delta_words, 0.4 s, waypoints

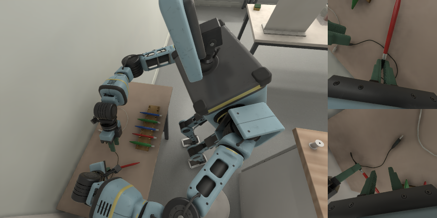R -264 682 236, -5 92 -39, 13 39 91, 32. L -288 710 127, -9 92 39, 21 40 -89, 8. Base. Camera 750, -3 84 55, 100 4 0

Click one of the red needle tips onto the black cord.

R left 32 down 4 away 21 tipaway 13 cw 12 tipright 3 L left 6 down 12 near 19 tipnear 15 tipright 4 close 7 B500500500
